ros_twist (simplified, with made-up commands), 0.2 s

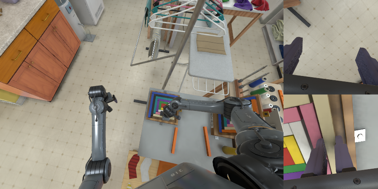R 283 -261 928, 0 0 -100, -82 57 0, 18. L 501 99 1129, 0 0 -100, 0 100 0, 94. Base. Camera 211 -23 1863, 33 -15 -93, -41 -91 0

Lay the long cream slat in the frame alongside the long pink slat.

right_twist: {linear: {x: 0.014, y: -0.001, z: -0.002}, angular: {x: 0.00, y: 0.00, z: 0.00}}
right_gripper: {position: 0.030}
left_twist: {linear: {x: 0.000, y: 0.000, z: 0.000}, angular: {x: 0.00, y: 0.00, z: 0.00}}
left_gripper: {position: 0.094}
cmd_vel: {linear: {x: 0.000, y: 0.000}, angular: {z: 0.00}}
